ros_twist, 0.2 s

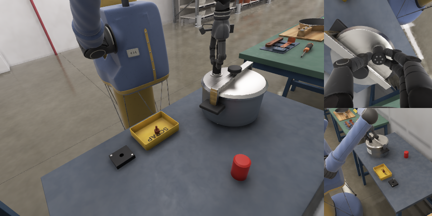R 572 176 990, 0 0 -100, -83 56 0, 25, tips 0 -25 175, 15 23 177, -15 23 177. Base. Camera 1106 -405 1322, -72 37 -59, 52 85 -10

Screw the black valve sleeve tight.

twist: {linear: {x: -0.003, y: -0.004, z: -0.001}, angular: {x: -0.04, y: -0.02, z: -1.81}}
gripper: {position: 0.010}
thumb: {thumb_x: 0.000, thumb_y: 0.000, thumb_z: 0.000}
index: {index_x: 0.000, index_y: 0.000, index_z: 0.000}
middle: {middle_x: 0.000, middle_y: 0.000, middle_z: 0.000}
cmd_vel: {linear: {x: 0.000, y: 0.000}, angular: {z: 0.00}}
